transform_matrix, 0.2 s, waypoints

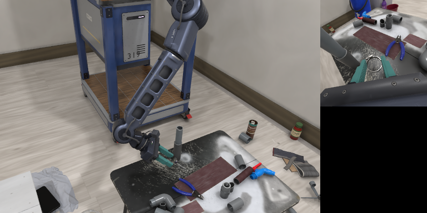R 824 -229 326, 46 67 -59, 83 -56 1, 39. Camera 1459 -678 1118, -70 43 -57, 50 86 4
matrix: 0.324 0.829 0.455 0.824 0.492 -0.559 0.668 -0.229 0.808 0.008 -0.589 0.326; gripper: 0.039

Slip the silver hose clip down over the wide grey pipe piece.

matrix: 0.468 0.593 0.656 0.822 0.348 -0.805 0.480 -0.230 0.813 0.004 -0.583 0.384; gripper: 0.034
